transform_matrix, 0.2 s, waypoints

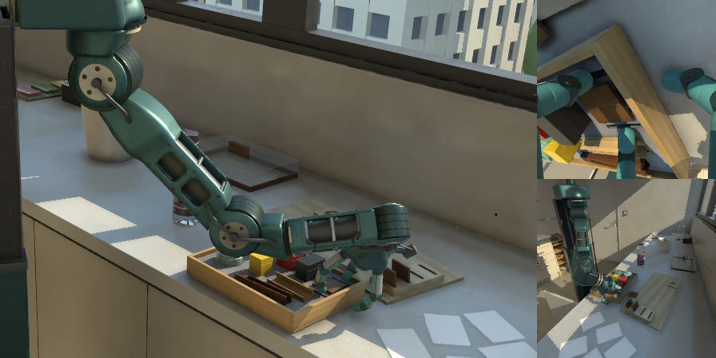R 529 -70 912, -18 36 -91, -57 -80 -20, 70, tips 0 -43 153, 38 22 153, -37 22 153. Base. Camera -145 -1353 1663, 34 87 -35, 94 -34 7
matrix: 0.801 -0.570 -0.182 0.529 -0.484 -0.796 0.363 -0.070 -0.352 -0.203 -0.914 0.912; gripper: 0.070; thumb: 0.000 -0.043 0.153; index: 0.038 0.022 0.153; middle: -0.037 0.022 0.153
base: 0.000 0.000 0.000

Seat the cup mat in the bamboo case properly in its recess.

matrix: 0.801 -0.570 -0.182 0.529 -0.484 -0.796 0.363 -0.070 -0.352 -0.202 -0.914 0.911; gripper: 0.069; index: 0.037 0.022 0.153
